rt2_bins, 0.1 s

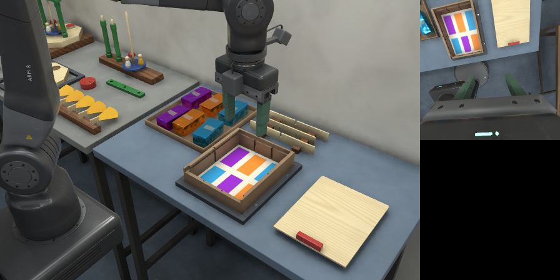R 323 -370 308, 0 0 -100, -12 -99 0, 70. Base. Camera -235 -764 768, 61 53 -59, 63 -77 -4

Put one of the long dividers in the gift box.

0 145 135 117 128 128 110 181 128 128 128
